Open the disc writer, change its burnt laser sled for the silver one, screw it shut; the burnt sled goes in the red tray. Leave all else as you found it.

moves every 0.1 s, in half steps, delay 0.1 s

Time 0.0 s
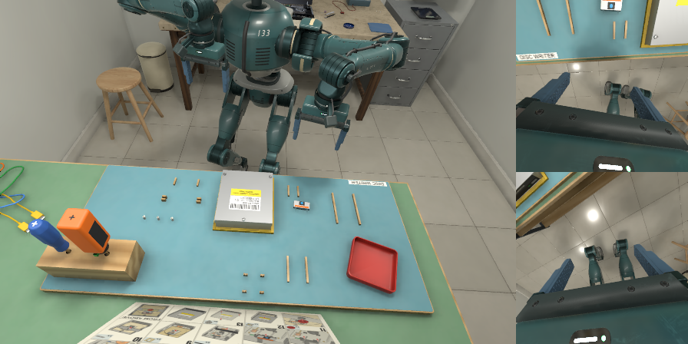C550 R465614429500600501405500531110e408569477 L547629387500600501405500531110e599585439

hold
R500496500 L500496500
R500488500e500488500 L500488500e500488500
R500474500e500474500 L500474500e500472500
R500462500e500462500 L500462500e500462500
R500452500e502456500 L500452500e498456500
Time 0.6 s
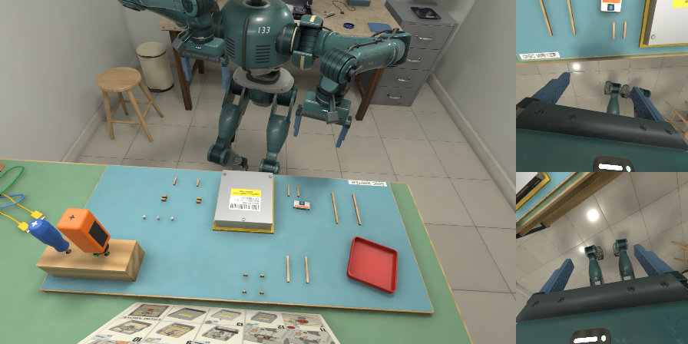C550 R465610429500600501405500531110e408566477 L547625387500600501405500531110e599582439

R500450500e502454500 L500450500e498456500
R500450500e502454500 L500450500e498456500
R500454500e500456500 L500454500e500458500
R500458500e500458500 L500458500e500456500
R500460500e500458500 L500458500e500458500
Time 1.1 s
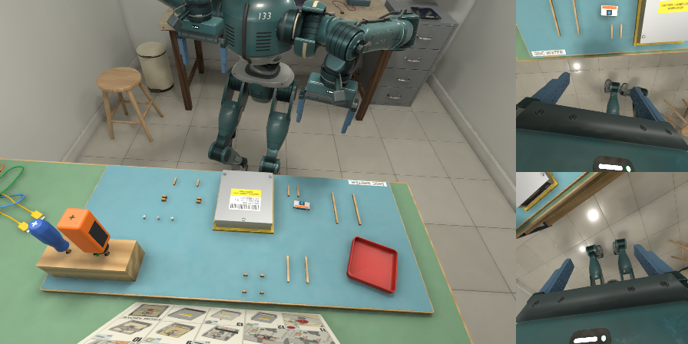C550 R465597429500600501405500531110e409554477 L547612387500600501405500531110e599571439

R500462500e500460500 L500460500e500458500
R500460500e500460500 L500460500e500460500
R500462500e500460500 L500462500e500460500
R500460500e500460500 L500462500e500460500
R500460500e500460500 L500460500e500460500
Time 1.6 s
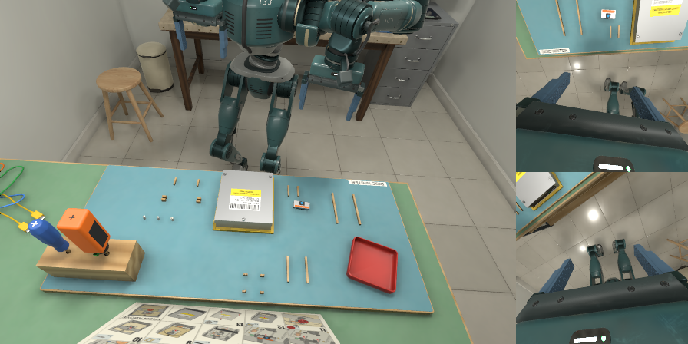C550 R465587429500600501405500531110e409544477 L547601387500600501405500531110e599560439

R500458500e500460500 L500458500e500460500
R500460500e500460500 L500460500e500460500
R500464500e500462500 L500464500e500462500
R500466500e498462500 L500466500e500464500
R500474500e496464498 L500474500e502464500
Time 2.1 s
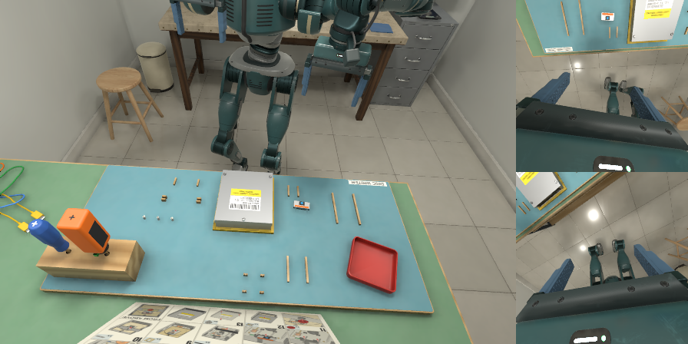C550 R465576429500600501405500531110e409533477 L547591387500600501405500531110e599550439

R500486500 L500486500
hold
hold
hold
hold
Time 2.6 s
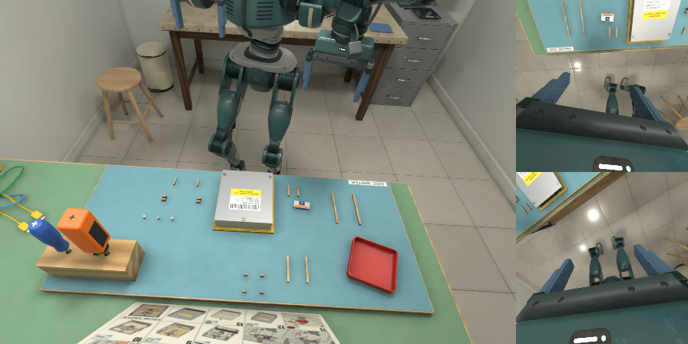C550 R465574429500600501405500531110e408529477 L547589387500600501405500531110e599545439

hold
B504501502
B514502508
B526504516
B538506523
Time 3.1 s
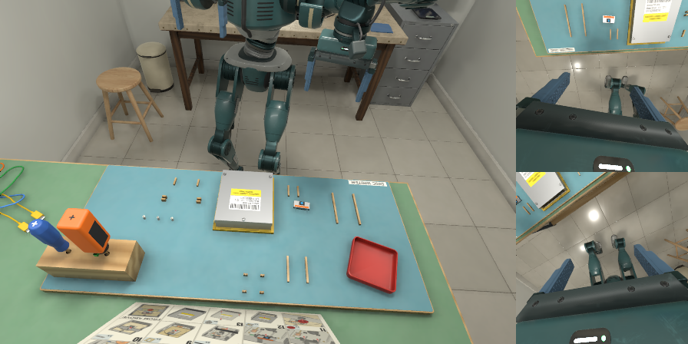C550 R466573426500600500405500530110e408529474 L548588385500600500404500530110e599545438

B549508530
B557510534
B562511537
B565511539
B566511540
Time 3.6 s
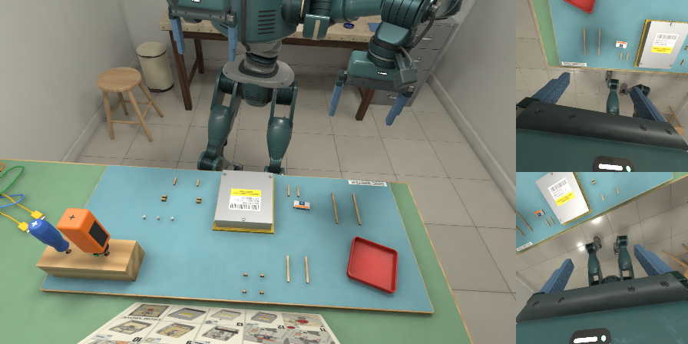C550 R475574394500600501402500518110e411529438 L561589362500600501402500518110e605545423

B564511539
B558511536
B550509531
B542507526
B530505519
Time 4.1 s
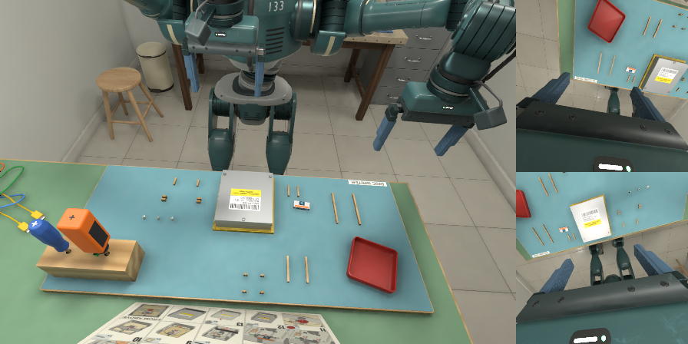C550 R489574360500600501400500505110e421529394 L579589340500600501400500505110e615545406

B519503512
hold
hold
hold
hold
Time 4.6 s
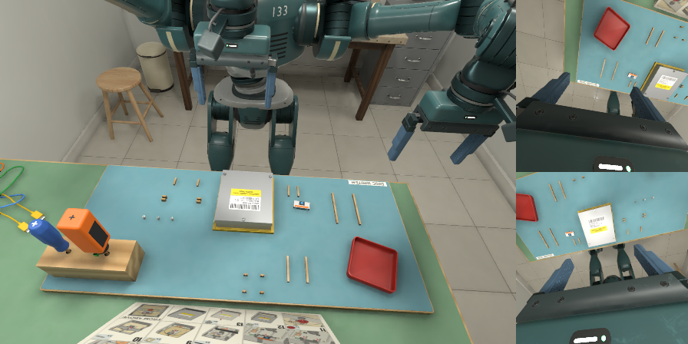C550 R493574353500600501400500503110e424529382 L583589336500600501400500502110e618545401

hold
hold
hold
hold
E489509
E467526
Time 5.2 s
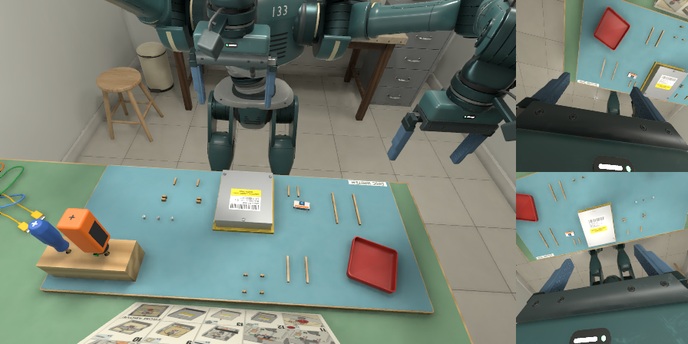C550 R492574353500600501400500503110e424529383 L583588336500600501400500502110e618545401

E446543
E439548
E454537
hold
hold
